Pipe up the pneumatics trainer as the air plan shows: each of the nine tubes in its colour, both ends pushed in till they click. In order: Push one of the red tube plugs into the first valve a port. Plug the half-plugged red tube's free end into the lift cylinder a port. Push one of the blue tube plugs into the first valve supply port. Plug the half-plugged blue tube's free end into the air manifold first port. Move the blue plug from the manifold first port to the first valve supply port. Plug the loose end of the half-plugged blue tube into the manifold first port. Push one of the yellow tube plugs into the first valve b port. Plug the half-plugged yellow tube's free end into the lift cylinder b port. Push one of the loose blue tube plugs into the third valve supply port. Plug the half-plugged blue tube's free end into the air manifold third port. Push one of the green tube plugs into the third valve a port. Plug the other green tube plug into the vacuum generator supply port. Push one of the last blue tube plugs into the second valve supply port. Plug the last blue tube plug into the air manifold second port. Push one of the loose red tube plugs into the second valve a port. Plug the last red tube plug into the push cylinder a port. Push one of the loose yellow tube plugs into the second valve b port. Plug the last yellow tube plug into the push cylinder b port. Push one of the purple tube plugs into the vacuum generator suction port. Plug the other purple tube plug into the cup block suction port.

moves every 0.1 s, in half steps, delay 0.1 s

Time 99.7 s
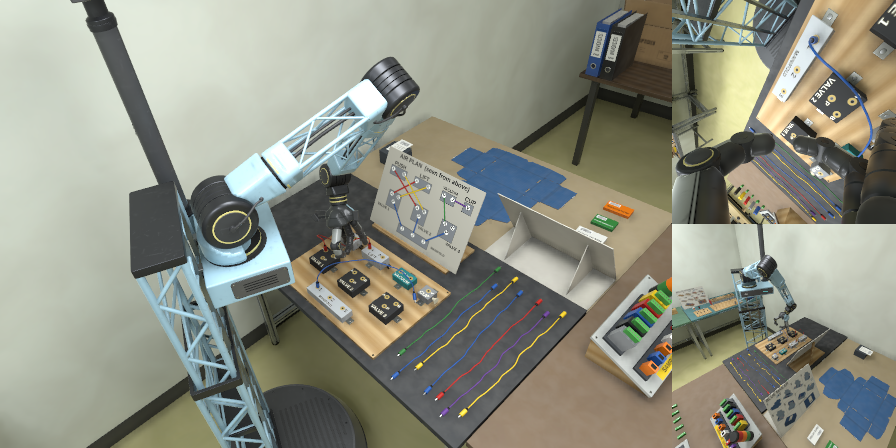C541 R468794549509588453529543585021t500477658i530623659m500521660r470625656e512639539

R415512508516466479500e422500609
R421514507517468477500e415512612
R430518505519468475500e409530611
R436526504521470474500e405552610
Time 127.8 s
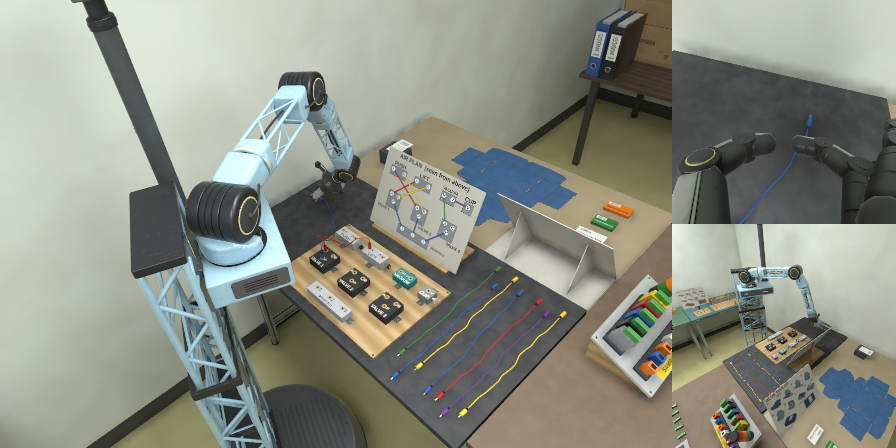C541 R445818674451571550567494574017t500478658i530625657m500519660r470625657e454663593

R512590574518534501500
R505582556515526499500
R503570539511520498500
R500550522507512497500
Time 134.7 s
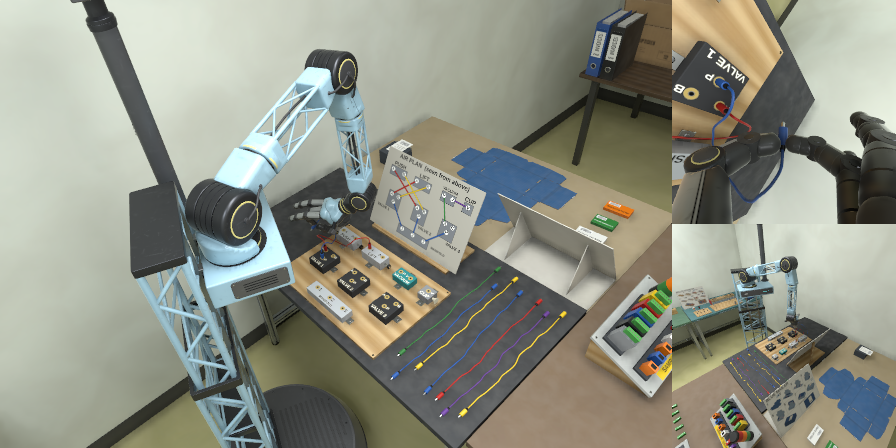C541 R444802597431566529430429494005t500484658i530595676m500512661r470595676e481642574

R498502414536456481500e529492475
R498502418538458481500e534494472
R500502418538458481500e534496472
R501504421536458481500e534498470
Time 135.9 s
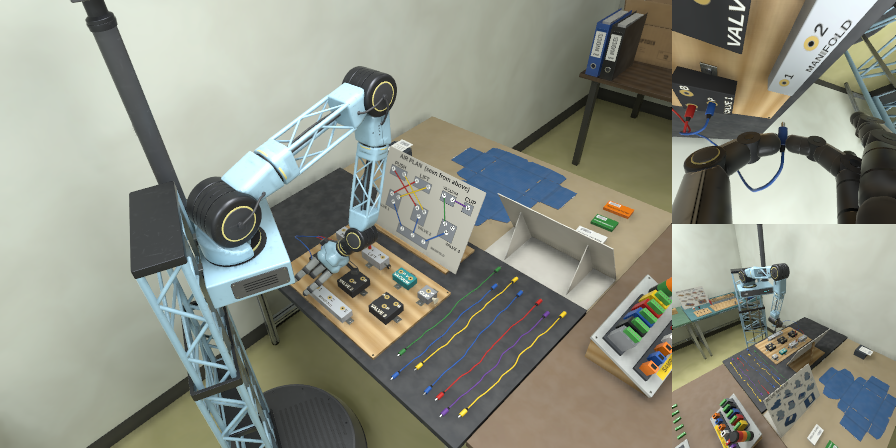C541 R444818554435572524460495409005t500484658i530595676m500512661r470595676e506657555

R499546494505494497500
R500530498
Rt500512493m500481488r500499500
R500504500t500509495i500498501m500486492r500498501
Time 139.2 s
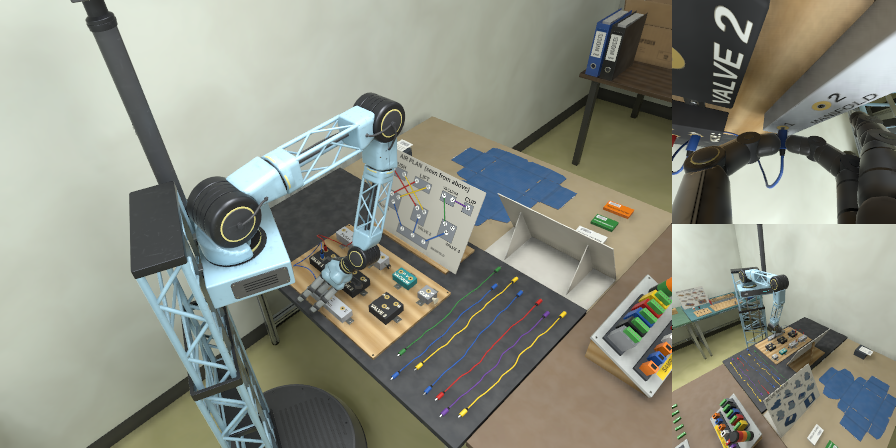C541 R445832553435572525463499407005t500484658i530594677m500512661r470595676e508670555

Rt500507496m500488493
R500500498t500501500m500499500
R500496500t500499500m500501500
hold
R496496499500500498500t500498500m500502500
R494500499t500497500i500507496m500504500r500507497
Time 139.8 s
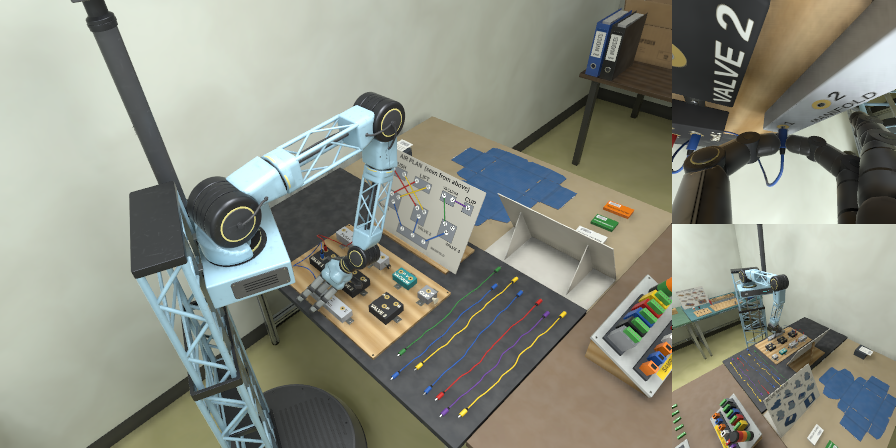C541 R445831553436572525463499407006t500483658i530594677m500512661r470595676e508669555

R492502500500500498500t500497500i500515492m500505500r500514493
R491502502501500496500r500513493
R491502502
R494500501500500498500t500499500
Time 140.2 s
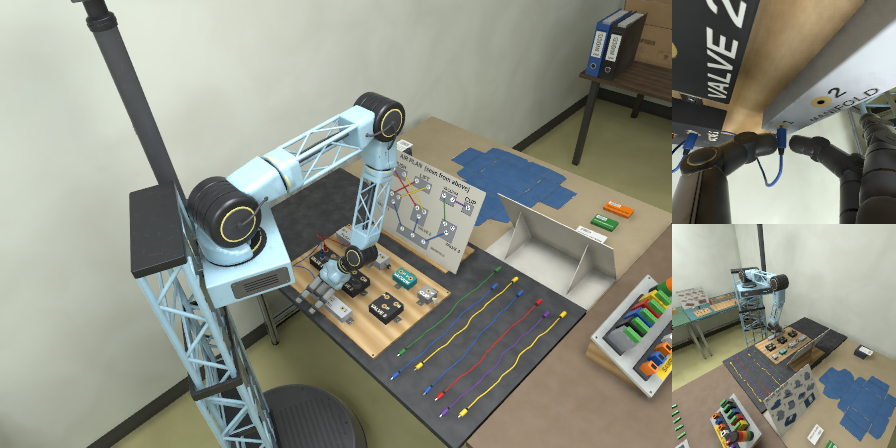C541 R443832553437574525463500407013t500480658i530607670m500517661r470606670e508669555

hold
Rt500499500
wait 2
Rt500504500i500516488m500496499r500515488
Rt500505500m500494499
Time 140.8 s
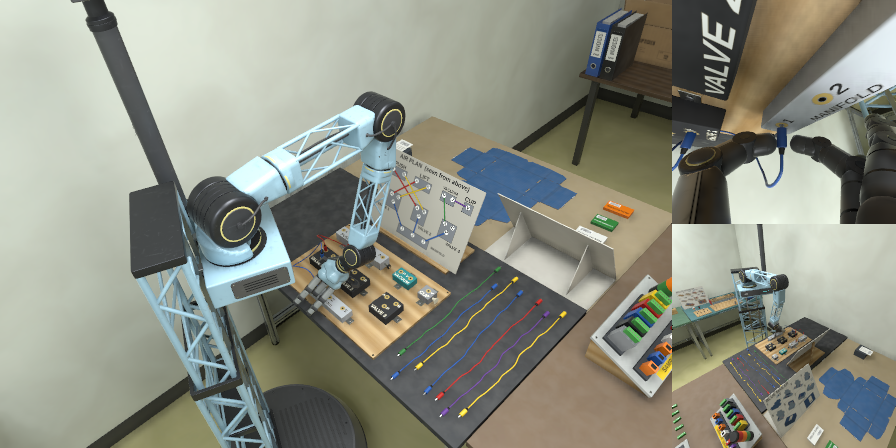C541 R442832553438574525463500407015t500479658i530609669m500518661r470609669e508669555

Rt500501500
Rt500499500m500495500
Rt500504497i500499500m500493496r500499501
Rt500510495i500495504m500487492r500497503
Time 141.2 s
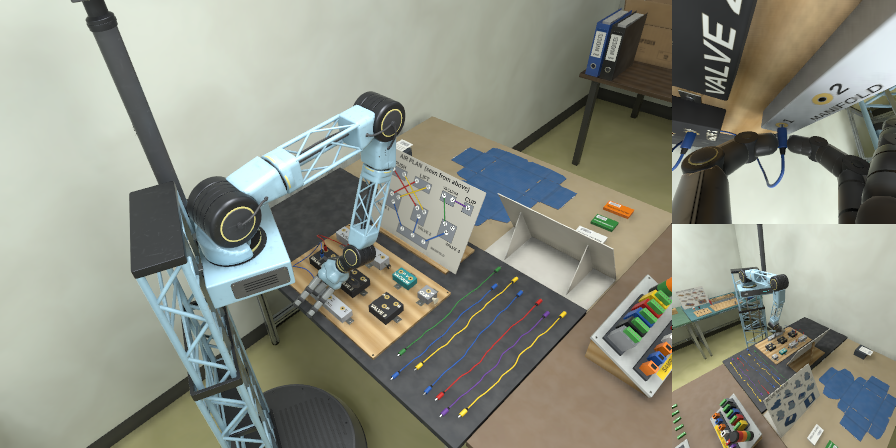C541 R442832553438574525463500407009t500480658i530624657m500513660r470624657e508669555

R500502500t500514492i500493506m500482488r500494505
Ri500492506r500492506
Rt500513493i500492506m500482489r500492506
Ri500492506r500492506
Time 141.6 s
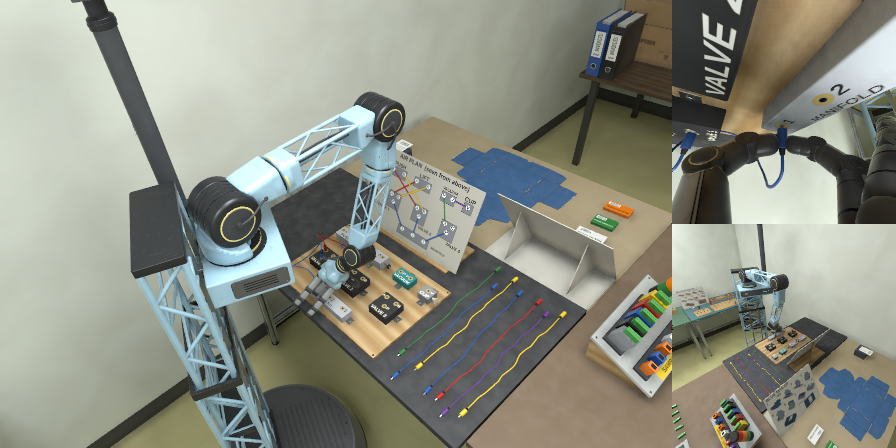C541 R442832554438574525463500407006t500482657i530616664m500512659r470617663e508669555

R500504498i500492505r500492505
R500506498i500492505r500492505
R500510498i500492505r500492505
R498514498i500492505r500493504
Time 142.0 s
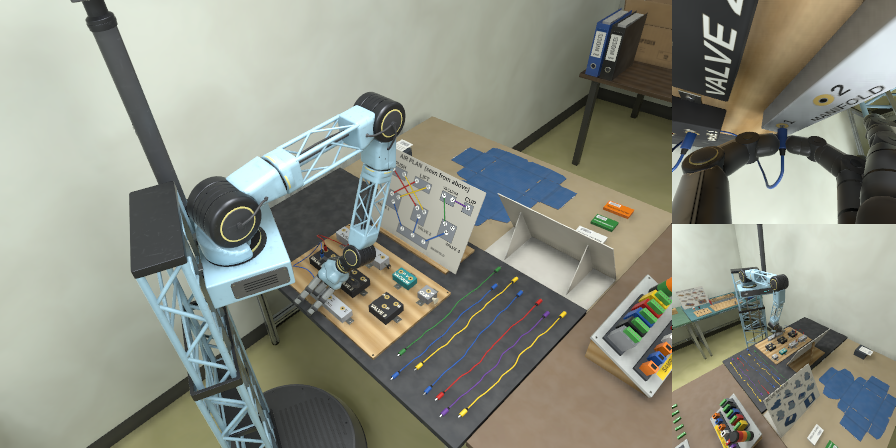C541 R442832554438574525463501407006t500483657i530606671m500512659r470607669e508670555

R498516498498500500500i500492504r500493504
R498518498i500496502m500481489r500493504
R498514498i500497501r500494503
R498512498i500497501r500495503
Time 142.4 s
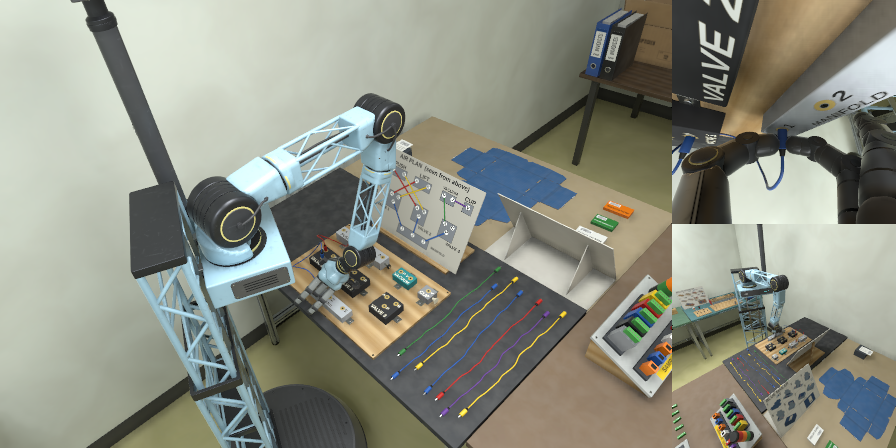C541 R443833554438574525463500407006t500482657i530598675m500512659r470599674e508671555

hold
hold
R498510498t500507497m500490495r500500499
R498508498t500500501i500501500m500499500r500501499
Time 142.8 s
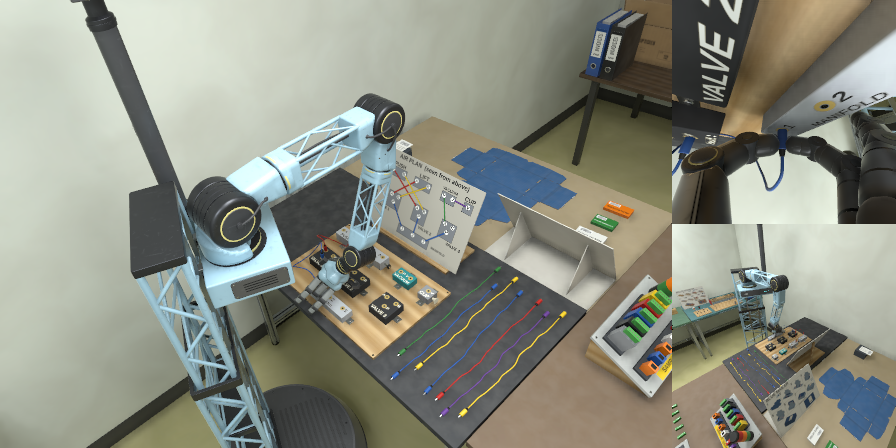C541 R443833554438574525463500407006t500482657i530595676m500512659r470595676e508671555

R498506498t500499500m500500501
Rm500501500
R498502500t500499500m500501500
R498500500t500499500m500501500
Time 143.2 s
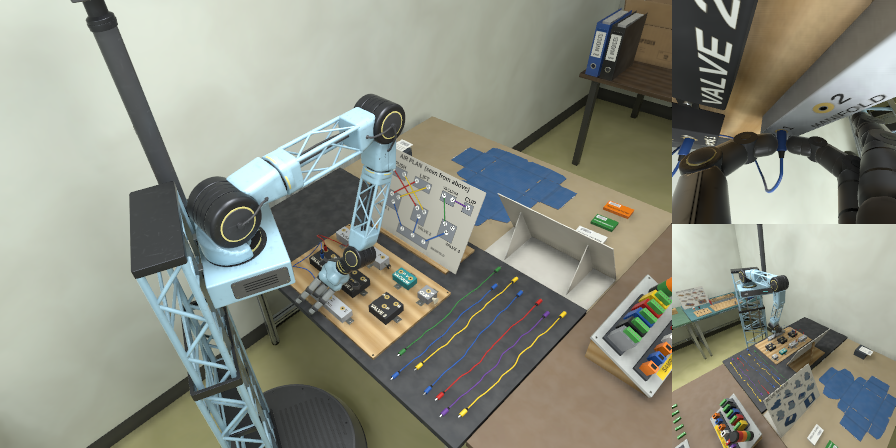C541 R443834553438574524463500407009t500480657i530596676m500513659r470596676e508671555

R500492500t500497500m500503500
R502482500500500498500t500497500m500503500
R508462502500500492500t500497500
R514444503498500487500t500499500i500512493m500503500r500512494e484422507
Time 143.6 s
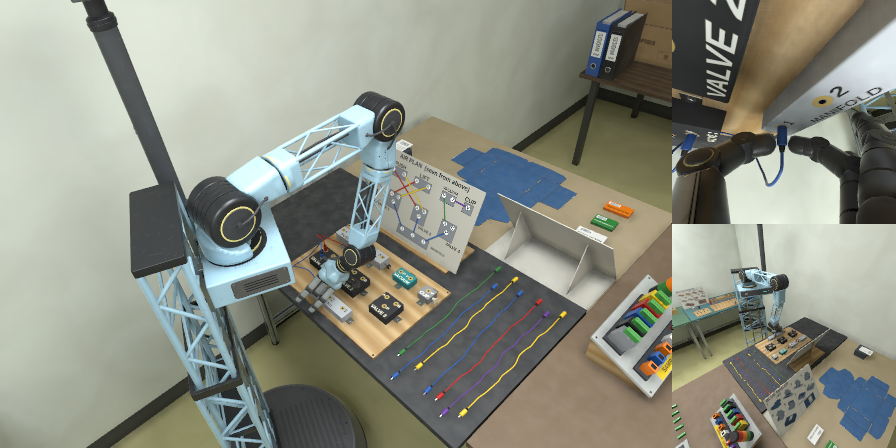C541 R443831553439575524463500407014t500478657i530596676m500516659r470596676e508669555

R521432506496502477500t500501501i500517490m500503501r500517491e471400511
R525430507494502468500i500518489r500516490
R524442505490502466500i500516489r500516489
R520458502490502466500t500501500i500512491r500513490
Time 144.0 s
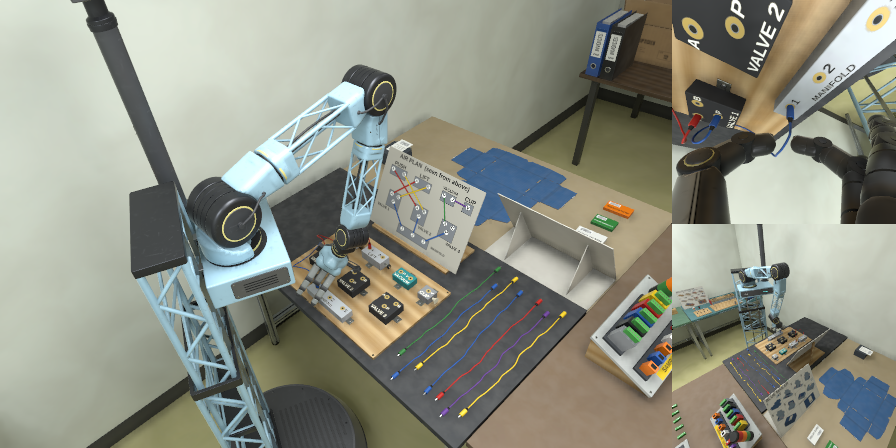C541 R449817554456587522462504407017t500478658i530617664m500518660r470615665e499645559

R516472503492502466500e403440569
R515476505492502466500i500504497r500503497e400452566
R516480503493502464500r500504496e394462565
R518484503493502464500e383472569
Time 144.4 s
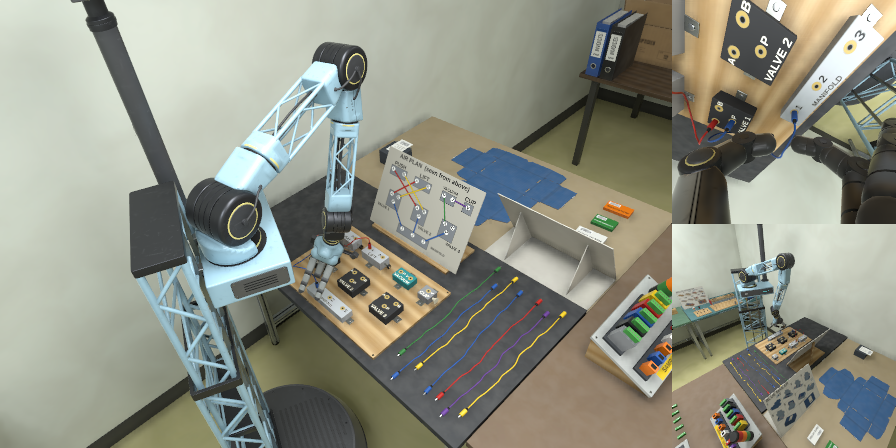C541 R452812555475595518462508408017t500478658i530623658m500519660r470621661e485636568

R520486504493502464500e372478571
R525486499496508469500e389490558
R536484485508524481500e452506527
R547486470519540498500e534520490
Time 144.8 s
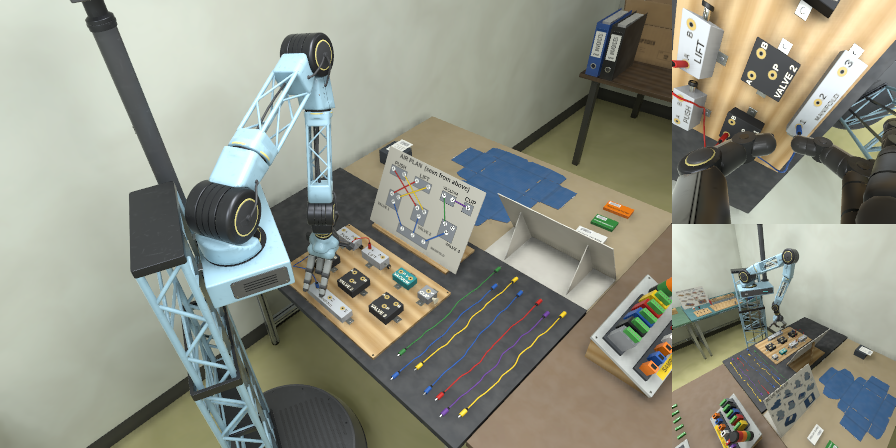C541 R457808555497599516461513409017t500478658i530624657m500519660r470621660e464631580

R552488461530548514500e590532467
R553490457534552523500e611548452
R553492455535552529500e615558445
R556494454532552533500e609566442
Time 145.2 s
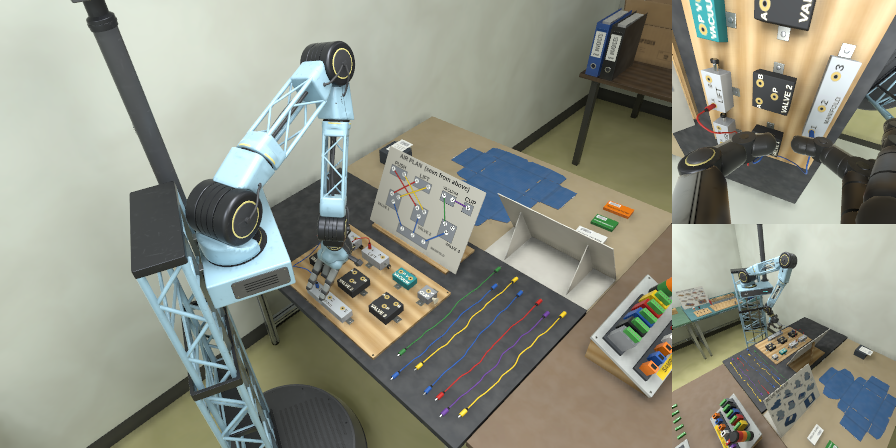C541 R468805548497593536430524432017t500478658i530624657m500519660r470621660e477636575

R562498453532550537500e601574442
R568500454529548538500e586582447
R568502456527544538500e572582455
R565500460526540536500e572570443
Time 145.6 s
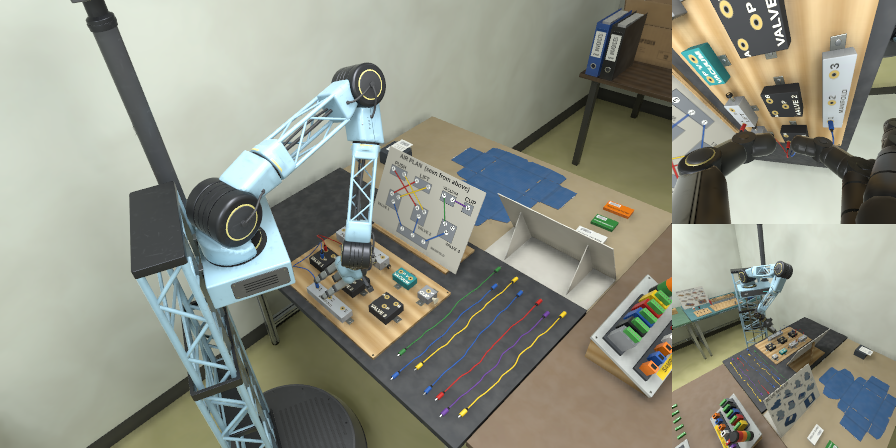C541 R481804539491582556407513466017t500478658i530624657m500519660r470621660e496650564

R567500460523540537500e584550414
R571500459523542539500
R576500456520542543500
R578500456518542544500
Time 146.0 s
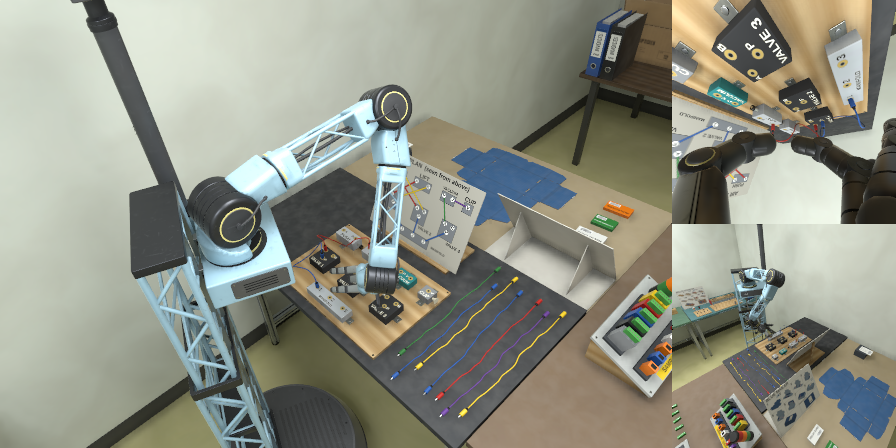C541 R497804530489568573401486499017t500478658i530624657m500519660r470621660e517661542

R579500458516542544500
R581500459516542546500
R585498460513542547500e540518410
R589498460511542547500
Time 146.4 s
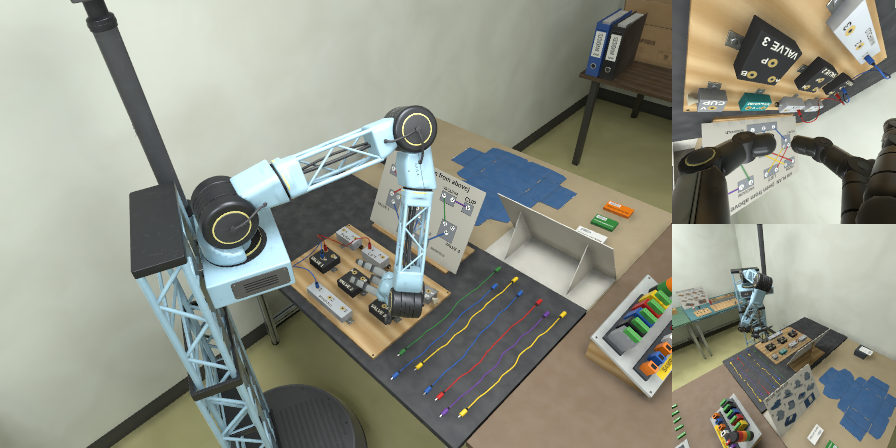C541 R512803522491557581412457521017t500478658i530624657m500519660r470621660e526663525

R593498463509544547500
R595498463507546548500
R596498466505546548500
R599498470505546548500
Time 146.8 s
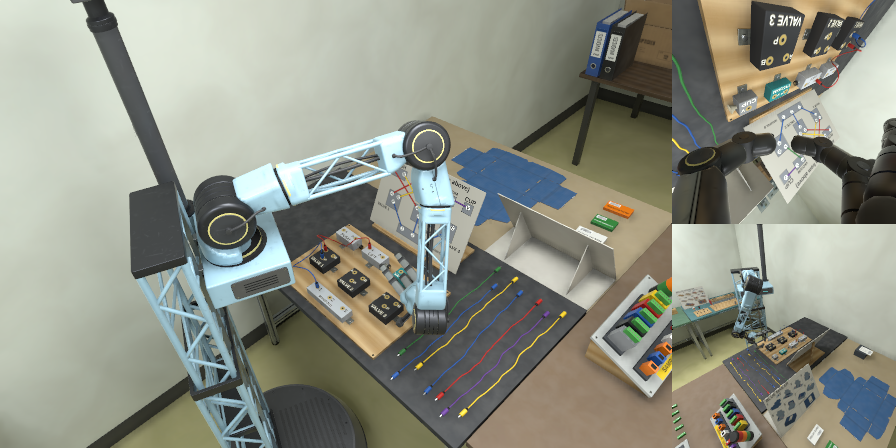C541 R534803514500550586448426543017t500478658i530624657m500519660r470621660e532665505

R603498475503550545500
R604498477502552543500e505486464
R603500483500552541500e502484478
R604502490500554541500e501482484
